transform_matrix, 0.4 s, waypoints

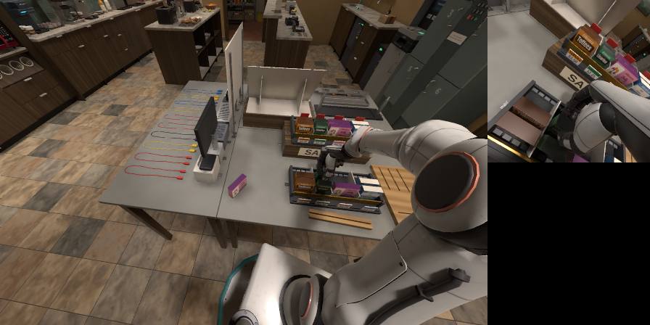R 582 28 76, -21 -8 -98, 93 28 -22, 34, tips 21 38 176, 34 94 178, 10 94 178, -14 59 83, -31 56 76. Base. Camera 11 188 712, 58 26 -77, 41 -91 0
matrix: -0.293 0.933 -0.209 0.582 0.956 0.283 -0.075 0.028 -0.011 -0.222 -0.975 0.076; gripper: 0.034; thumb: 0.021 0.038 0.176; index: 0.034 0.094 0.178; middle: 0.010 0.094 0.178; ring: -0.014 0.059 0.083; little: -0.031 0.056 0.076
base: 0.000 0.000 0.000

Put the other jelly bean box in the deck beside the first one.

matrix: -0.293 0.933 -0.209 0.582 0.956 0.283 -0.075 0.028 -0.011 -0.222 -0.975 0.102; middle: 0.009 0.095 0.178; ring: -0.014 0.056 0.093; little: -0.030 0.056 0.082
